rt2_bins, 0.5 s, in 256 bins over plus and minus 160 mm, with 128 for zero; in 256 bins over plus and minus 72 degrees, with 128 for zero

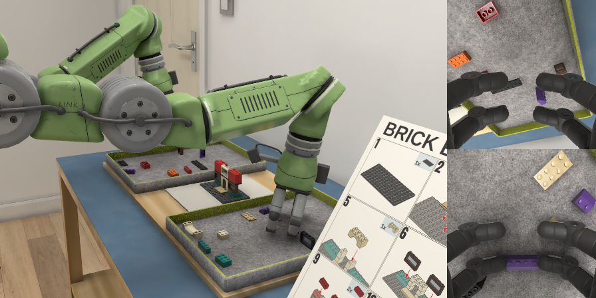R 575 -194 17, -13 11 -98, 63 78 0, 27, tips 18 -21 131, 18 22 130, -18 23 130, -18 -23 130. L 523 229 101, 22 -11 -97, 42 91 0, 24, tips 19 20 131, 18 -20 130, -18 -20 130, -18 20 130. Base. Camera 113 -865 425, 43 85 -31, 89 -45 1

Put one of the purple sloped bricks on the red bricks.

0 128 128 128 128 128 128 226 128 131 128 128 123 128 128 132 128 128 124 128 128 128 128 128 128 128 207 128 128 128 128 128 128 128 128 128 128 128 128 128 128 128
